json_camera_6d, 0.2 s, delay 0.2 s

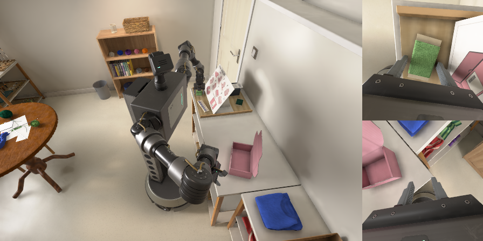R 219 338 998, 48 66 58, -36 75 -55, 44. L 185 -283 1792, 6 55 83, 100 1 -8, 74. Base. Camera 1127, -5 -69 -72
{"right": {"position": [0.219, 0.338, 0.998], "rotation": [0.799, -0.050, -0.599, -0.365, 0.752, -0.549], "gripper": 0.044}, "left": {"position": [0.185, -0.283, 1.792], "rotation": [0.056, -0.834, 0.549, 0.997, 0.014, -0.082], "gripper": 0.074}, "base": [0.000, 0.000, 0.000]}

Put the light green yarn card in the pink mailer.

{"right": {"position": [0.219, 0.338, 0.998], "rotation": [0.800, -0.050, -0.598, -0.365, 0.752, -0.550], "gripper": 0.044}, "left": {"position": [0.185, -0.283, 1.792], "rotation": [0.057, -0.829, 0.556, 0.996, 0.013, -0.083], "gripper": 0.045}, "base": [0.000, 0.000, 0.000]}
